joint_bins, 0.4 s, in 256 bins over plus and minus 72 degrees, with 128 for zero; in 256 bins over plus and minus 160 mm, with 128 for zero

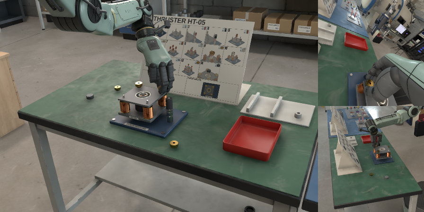R joints -23 36 49 -27 -111 132, 604 118 110, 0 0 -100, -38 -92 0, 18, tips 21 37 148, 31 73 149, 8 75 150, -13 52 67. Torso joints 824. Base. Camera -84 -589 565, 61 64 -47, 71 -71 -5

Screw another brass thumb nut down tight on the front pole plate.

124 111 158 113 139 85 56 128 124 128 128 132 128 128 132 128 128 128 128 128 128 128 128
